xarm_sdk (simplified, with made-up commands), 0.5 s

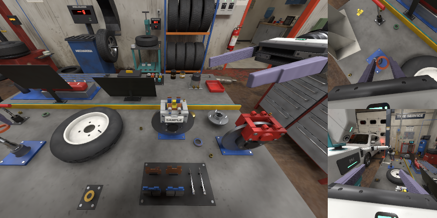R 392 -147 1267, -18 97 -17, 98 16 -13, 128. L 439 698 999, 24 35 -91, 83 -56 0, 49. Base. Head 0 43. Camera 153 0 1366, 73 0 -68, 0 -100 0
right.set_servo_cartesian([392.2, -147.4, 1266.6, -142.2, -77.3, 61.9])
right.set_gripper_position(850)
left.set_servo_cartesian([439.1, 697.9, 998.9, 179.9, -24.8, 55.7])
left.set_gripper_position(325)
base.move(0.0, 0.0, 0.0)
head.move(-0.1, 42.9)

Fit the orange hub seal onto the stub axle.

right.set_servo_cartesian([392.1, -147.5, 1266.6, -142.3, -77.3, 61.9])
left.set_servo_cartesian([422.1, 737.4, 978.6, 180.1, -25.2, 59.5])
left.set_gripper_position(259)
